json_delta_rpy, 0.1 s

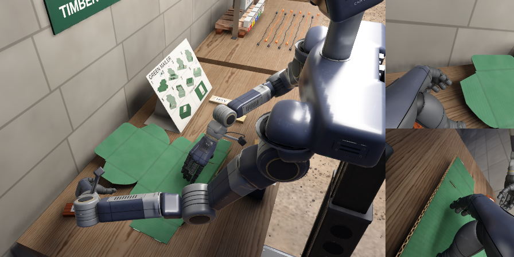R 386 -32 884, 28 -2 -96, 8 100 0, 96, tips 15 -11 123, 21 105 124, 4 104 125, -13 105 122, -28 103 103. L 639 214 933, -3 -74 -67, -100 4 0, 72, tips 15 -3 125, 21 -91 125, 4 -90 125, -12 -91 121, -28 -93 108. Base. Camera 50 733 1767, 33 -70 -63, -91 -42 -1

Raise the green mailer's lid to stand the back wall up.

{"right": {"position": {"x": 1.0, "y": -1.5, "z": -6.4}, "rotation": {"roll": -0.3, "pitch": -1.4, "yaw": 0.2}}, "left": {"position": {"x": -0.3, "y": -0.2, "z": 0.2}}}
